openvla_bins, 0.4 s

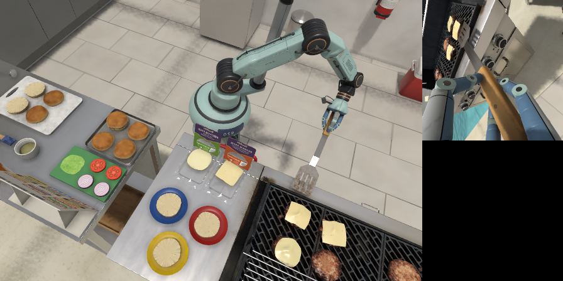R 552 -52 1288, -37 92 17, 25 -8 97, 13, tips 0 -28 145, 4 7 146, -5 6 146. Base. Camera 1121, 5 -54 -84

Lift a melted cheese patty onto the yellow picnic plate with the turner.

128 128 128 128 128 128 80 128 128 128 128 128 128 129 129 128 128 128 128
